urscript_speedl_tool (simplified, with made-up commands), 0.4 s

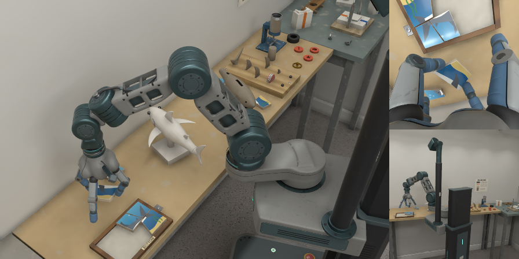R -264 975 812, 3 100 -1, -99 3 17, 58, tips 0 -38 157, 100 0 155, 0 39 157, -102 0 154. Base. Camera 1058, 0 67 74, 100 1 0

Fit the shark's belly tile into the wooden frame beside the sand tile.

speedl(in_tool([0.120, -0.131, -0.004, 0.13, -0.10, -1.31]), a=5)
rq_move(186)
set_thumb([0.000, 0.000, 0.000])
set_index([0.000, 0.000, 0.000])
set_middle([0.000, 0.000, 0.000])
set_ring([0.010, 0.000, 0.005])
set_base([0.000, 0.000, 0.000])
